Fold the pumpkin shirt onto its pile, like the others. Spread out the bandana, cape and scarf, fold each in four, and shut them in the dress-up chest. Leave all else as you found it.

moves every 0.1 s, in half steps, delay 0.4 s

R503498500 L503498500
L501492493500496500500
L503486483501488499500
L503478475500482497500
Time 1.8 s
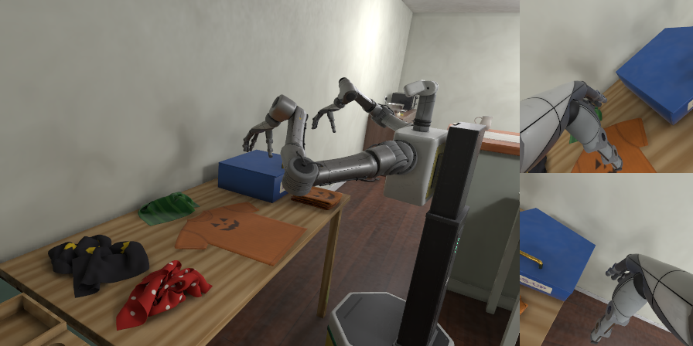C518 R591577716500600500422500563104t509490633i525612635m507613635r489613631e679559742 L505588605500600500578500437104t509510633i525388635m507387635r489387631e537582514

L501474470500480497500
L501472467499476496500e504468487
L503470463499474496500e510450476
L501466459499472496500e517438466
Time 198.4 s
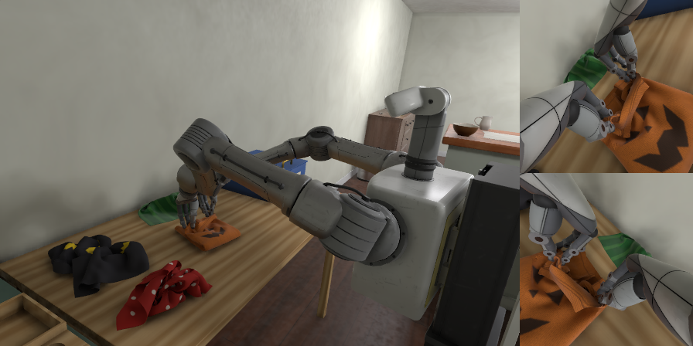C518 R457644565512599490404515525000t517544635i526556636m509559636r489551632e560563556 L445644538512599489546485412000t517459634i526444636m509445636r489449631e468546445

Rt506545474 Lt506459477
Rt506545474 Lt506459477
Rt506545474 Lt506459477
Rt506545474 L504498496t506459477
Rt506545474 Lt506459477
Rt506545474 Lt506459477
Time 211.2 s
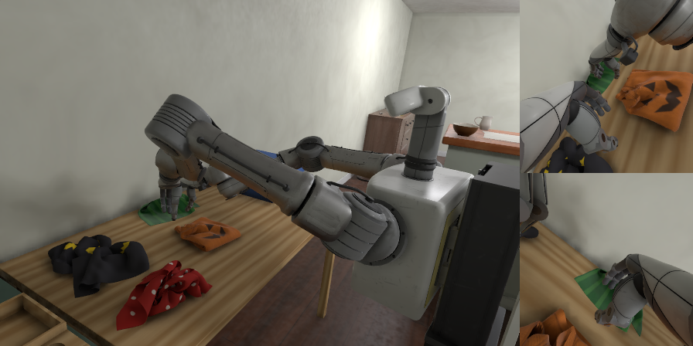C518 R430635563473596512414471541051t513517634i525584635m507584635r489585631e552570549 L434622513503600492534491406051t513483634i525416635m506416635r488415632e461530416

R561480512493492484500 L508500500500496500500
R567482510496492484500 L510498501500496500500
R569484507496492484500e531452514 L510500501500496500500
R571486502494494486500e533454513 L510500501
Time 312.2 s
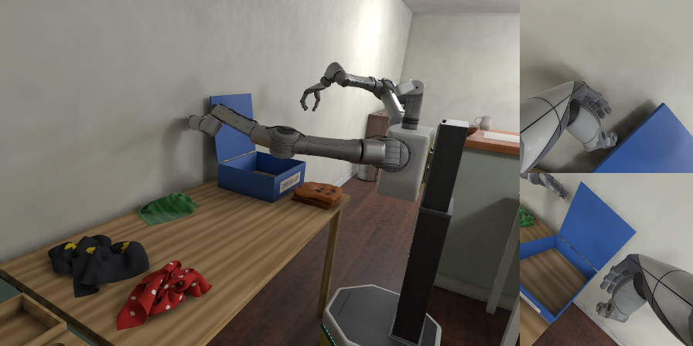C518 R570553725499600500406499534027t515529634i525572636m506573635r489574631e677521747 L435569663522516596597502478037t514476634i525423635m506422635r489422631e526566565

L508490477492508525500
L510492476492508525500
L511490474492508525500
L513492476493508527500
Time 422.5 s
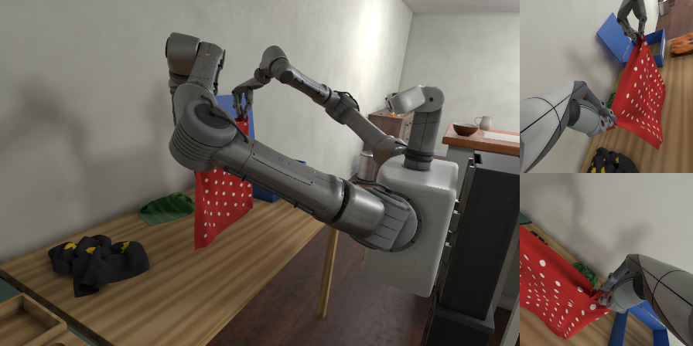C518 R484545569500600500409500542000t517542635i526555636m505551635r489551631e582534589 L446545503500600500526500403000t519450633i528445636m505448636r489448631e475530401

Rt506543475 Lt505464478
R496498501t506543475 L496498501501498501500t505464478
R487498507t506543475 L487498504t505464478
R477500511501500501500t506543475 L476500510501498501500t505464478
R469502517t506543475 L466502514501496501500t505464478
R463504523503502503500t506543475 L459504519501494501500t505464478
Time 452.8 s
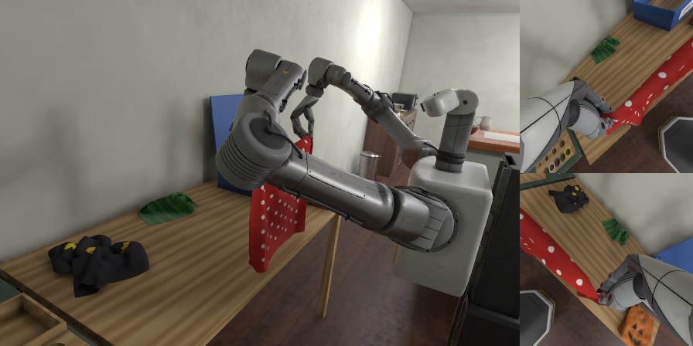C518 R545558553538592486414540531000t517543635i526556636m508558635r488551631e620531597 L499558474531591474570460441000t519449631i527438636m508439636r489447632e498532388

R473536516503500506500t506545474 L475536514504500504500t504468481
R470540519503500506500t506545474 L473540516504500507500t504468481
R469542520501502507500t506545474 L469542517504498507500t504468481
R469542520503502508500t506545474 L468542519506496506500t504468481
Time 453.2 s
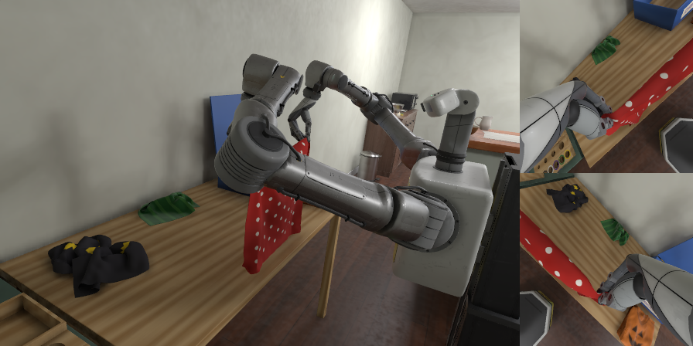C518 R543561555537592487414540531000t517543635i526556636m508558635r488551631e619533597 L497561475531592475570460441000t519449631i527438636m508439636r489447632e497534388

R469544520503504508500t506545474 L468544519506496506500t504468481
R468544519503504508500t506545474 L469542517504498507500t504468481
R468542519503504508500t506545474 L468542519504498507500t504468481
R468542519504502507500t506545474 L468542519506496506500t504468481
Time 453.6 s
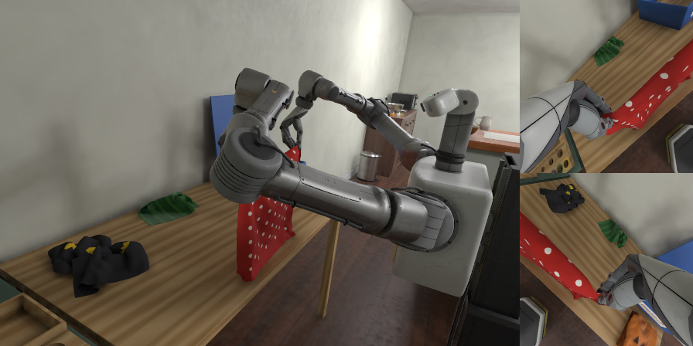C518 R536570559533593487412536533000t517543635i526556636m508558635r488551631e617538599 L490570479527594477572465441000t519449631i527438636m508439636r489447632e495539389

R468542519504502507500t506545474 L468542519506496506500t504468481
R468542519503504508500t506545474 L466544517504496507500t504468481
R468542519503504508500t506545474 L468542519504498507500t504468481
R469542520504502507500t506545474 L469542520506498506500t504468481
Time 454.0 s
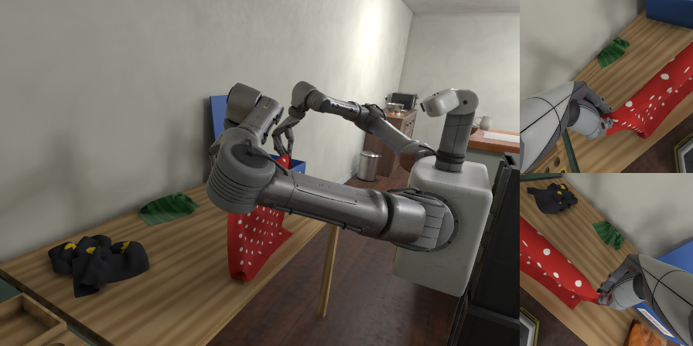C518 R528579564528595489412530535000t517543635i526556636m508558635r488551631e615544600 L482579483524595481575469441000t519449631i527438636m508439636r489447632e493545391

R466542520503502506500t506545474e482524499 L468542519506498506500t504468481
R466542520501502507500t506545474 L466542520504498504500t504468481
R468540519501502507500t506545474 L466542520503496506500t504468481
R469542520503504506500t506545474 L466542520504496507500t504468481
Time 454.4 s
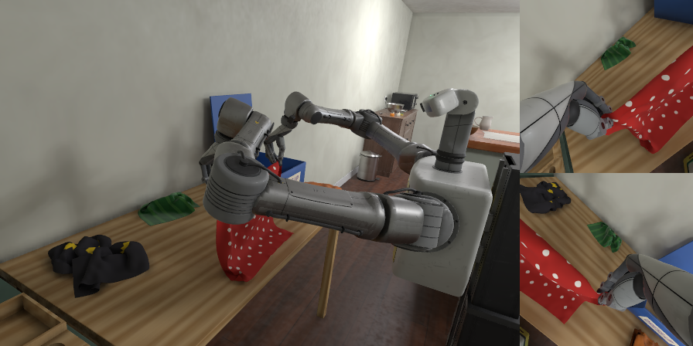C518 R520589568523597490411525538000t517543635i526556636m508558635r488551631e612549601 L475589488520597484577474442000t519449631i527438636m508440636r489447632e491551393

R466540520504504507500t506545474 L468542519504498507500t504468481e494524517
R465542519504502507500t506545474 L468540519506498506500t504468481
R466542520503502506500t506545474 L468540519506498506500t504468481
R466542520503502506500t506545474 L466540520503498506500t504468481
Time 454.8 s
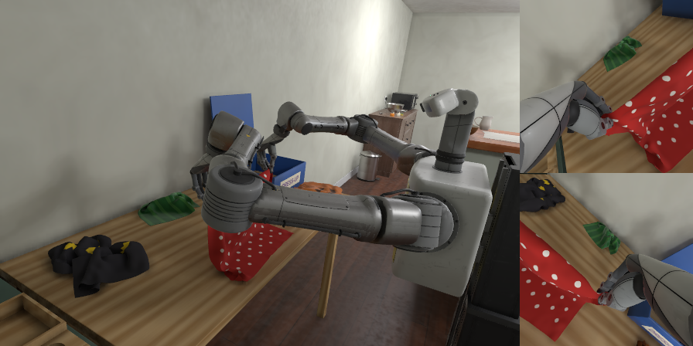C518 R513598572520598491411522539000t517543635i526556636m508558635r488551631e609555601 L467598492518598487579478443000t519449631i527438636m508440636r489447632e490557396

R466540520503502508500t506545474 L465542519503496506500t504468481
R468540519503502508500t506545474 L466540520504496507500t504468481
R469542520503504506500t506545474 L468542519506496506500t504468481
R468542519503504506500t506545474 L468540519506498506500t504468481
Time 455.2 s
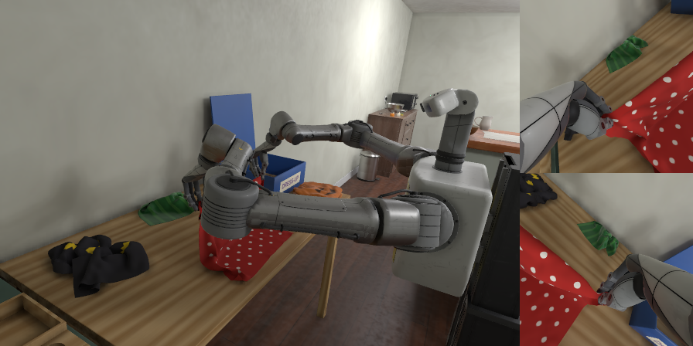C518 R505607577516598493411518542000t517543635i526556636m508558635r488551631e605561600 L459607497514598490581483444000t519449631i527438636m508440636r489447632e489562398

R466542520503502506500t506545474e476528490 L466542520503498506500t504468481
R466542520503502506500t506545474 L466542520503498506500t504468481
R466540520503502506500t506545474 L466540520503498506500t504468481
R466542520503502506500t506544474 L468542519504498504500t504468481
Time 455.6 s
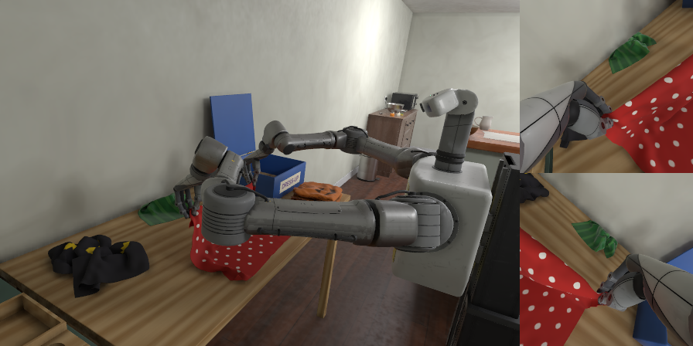C518 R497616581512599494411513544000t517543635i526556636m508558635r488551631e601567599 L452616501511599493583486445000t519449631i527438636m508440636r489447632e488568403

R468542519503502506500t506544474 L468542519504496504500t504468481
R466542517503502506500t506544474 L466542520503496506500t504468481
R466540520503502506500t506544474 L466542520503498506500t504468481
R466542520503502506500t506544474 L466542520503498506500t504468481e504522535
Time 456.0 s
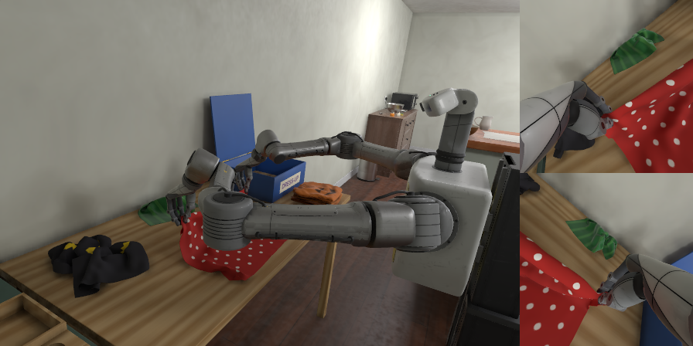C518 R489625586509599496411510545000t517543635i526556636m508558635r488551631e596572596 L444625506508599494584490446000t519449631i527438636m508440636r489447632e488574408

R466542520503502506500t506544474 L468542519503498506500t504468481e504522538
R468540519503502506500t506544474 L466538520503498506500t504468481
R468540519503504506500t506544474 L468540521504498504500t504468481
R468542519503502506500t506544474e463526469 L466542520504498504500t504468481
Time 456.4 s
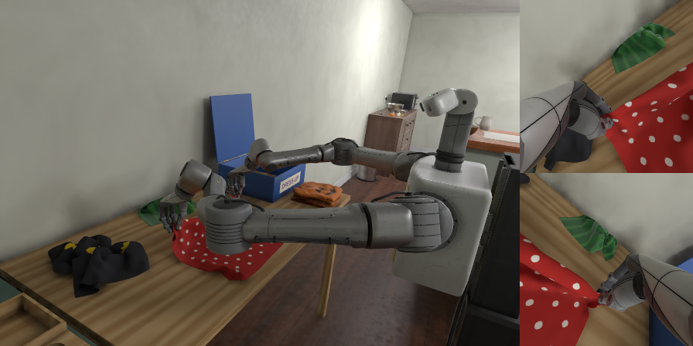C518 R482635590506600497412507547000t517544635i526556636m508558635r488551631e591578593 L436635510506600496585493447000t519449631i527438636m508440636r489447632e488580414

R469540517503502506500t506544474 L469540517503496506500t504468481
R470534516503502506500t506544474 L473534516503496506500t504468481
R476528513t506544474 L479528513503498506500t504468481
R483520509501502504500t506544475 L484522510t504468481
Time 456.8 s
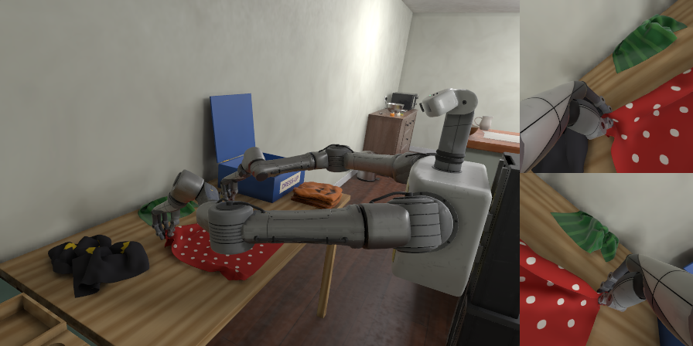C518 R474644595503600498413504548000t517544635i526556636m508558635r488551631e585584588 L428644514504600497586495448000t519449631i527438636m508440636r489447632e489585421

R492512506t506544475 L492512506t504468481
Rt506544474 Lt504468481
Rt506544474 Lt504468481
Rt506544474 L501498499501500501500t504468481
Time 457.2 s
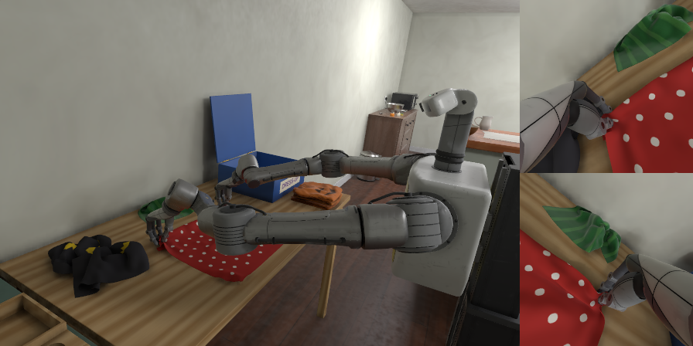C518 R468651598501600499413502549000t517544635i526556636m508558635r488551631e580589583 L422652518501600499586498450000t519449631i527438636m508440636r489447632e491590429

Rt506544474 L501498499t504468481
Rt506544474 Lt504468481
Rt506544474 Lt504468481
Rt506544474 Lt504468481
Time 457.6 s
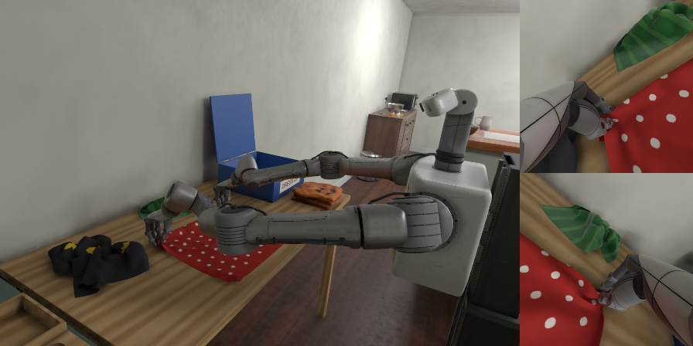C518 R467652599500600500413500550000t517544635i526556636m508558635r488551631e578590581 L421653518501600499586499450000t519449631i526438636m508440636r489447632e492591431

R503492497503500503500t506544474 L503492497501498504500t504468481
R506486497506500508500t506544474 L504484496506498508500t504468481
R508478494507500513500t506544474 L507476496509500514500t504468481
R510472496510500516500t506544474 L508470494511500517500t504468481m498515492
R511468494511500520500t506544474 L508468494511500520500t504468481
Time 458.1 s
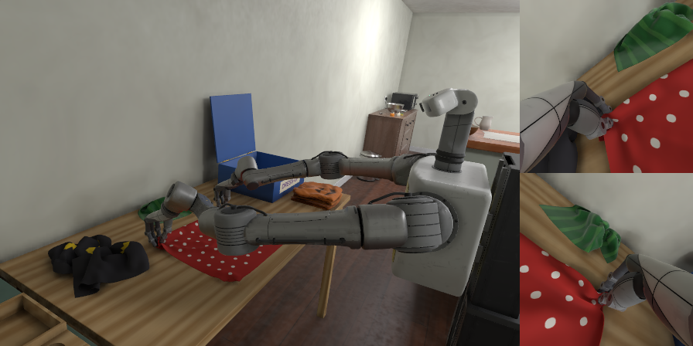C518 R467652599500600500413500550000t517544635i526556636m508558635r488551631e578590581 L421653519500600500586500450000t519449631i526438636m508440636r489447632e492591431

R511468494513500524500t506544474 L508470494513500521500t504468481
R511470494513500524500t506544474 L508470494514500523500t504468481
R508472494514498525500t506544474e527518513 L508474494516500524500t504468481e501522467
R508476494514498525500t506544474 L508476494516500524500t504468481
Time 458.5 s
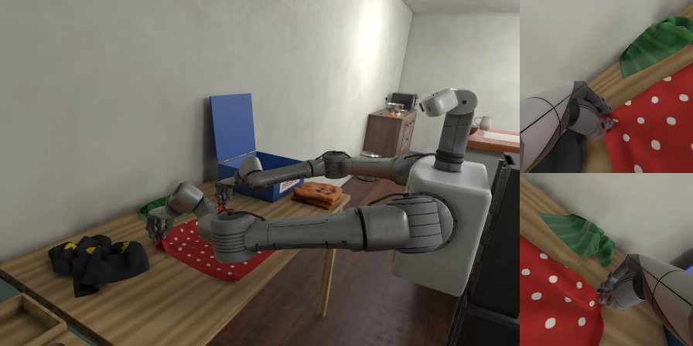C518 R468648598490599506414489549000t517544635i526556636m508558635r488551631e583591585 L422648518490599506586512451000t519449631i526438636m507440636r489447632e491592424

R508478494513500524500t506544474 L510478496516500524500t504468481
R508482497511500523500t506544474 L508482494514500523500t504468481
R507486496513500521500t506544474 L507486496513500521500t504468481
R506488494510500518500t506544474 L506490497510500518500t504468481
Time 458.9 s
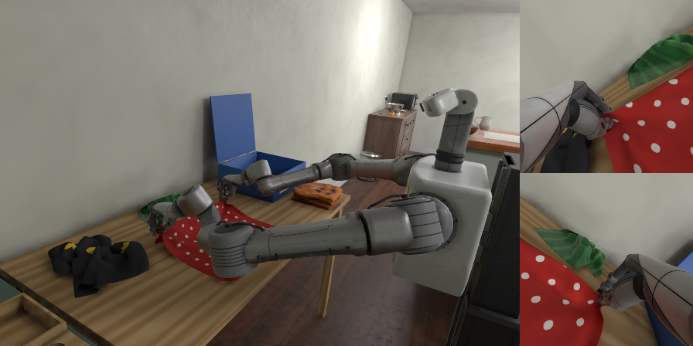C518 R469641598473595516417468547000t517544635i526556636m508558635r488551631e591594590 L423641518473595515583531453000t519449631i526438636m507440636r489447632e491595415

R503490497507500516500t506544474 L506492497509500514500t504468481
R503496500506498508500t506544474 L503496497506500508500t504468481
Rt506544474 Lt504468481
R503498500501500501500t506544474 Lt504468481
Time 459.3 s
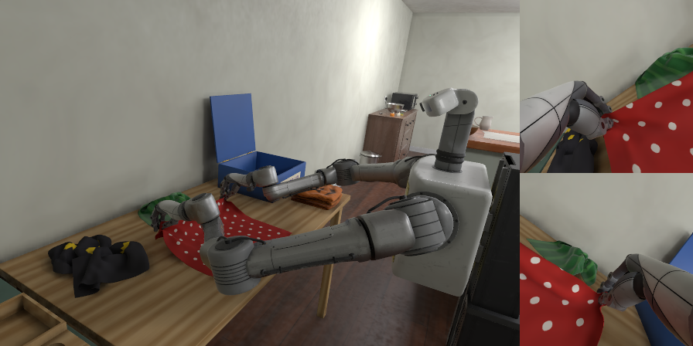C518 R470638597459588525424452543000t517544635i526556636m508558635r488551631e597600592 L423638517459588524576548457000t519450632i526439636m507441636r489447632e492601410

Rt506544474 Lt504468481
Rt506544474 Lt504468481
Rt506544474 Lt504468481
R501498499t506544474 Lt504468481
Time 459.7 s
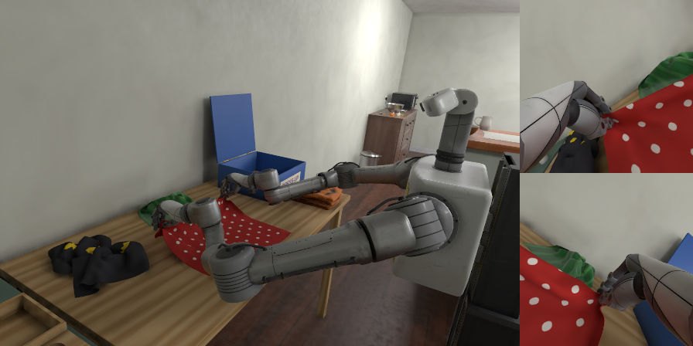C518 R469637597454585527426447541000t517544635i526556636m508558635r488551631e599603592 L423637517454585527574553458000t519450632i526439636m507441636r489447632e494605408

R497498500t506544474 L500498500t504468481
R493500504t506544474 L493500504t504468481
R487504507499500501500t506544474 L487504507t504468481
R484508510t506544474 L484508510t504468481
R487514510t506544474 L487512507t504468481
R493518504t506544474 L493516504t504468481e503506517
